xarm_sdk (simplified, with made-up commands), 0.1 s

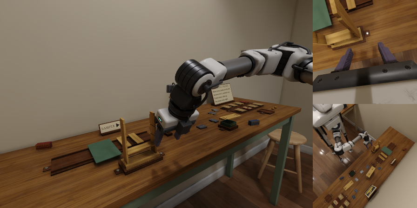R 678 165 916, 50 -3 -87, -6 -100 1, 66. Base. Camera 324 429 1142, 82 -52 -25, -55 -84 -4
arm.set_servo_cartesian([678.2, 165.0, 915.9, 179.6, -29.9, -3.0])
arm.set_gripper_position(508)
base.move(0.0, 0.0, 0.0)

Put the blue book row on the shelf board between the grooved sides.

arm.set_servo_cartesian([674.1, 108.2, 918.8, 179.2, -31.0, -4.8])
arm.set_gripper_position(492)
base.move(0.1, 0.2, 0.0)
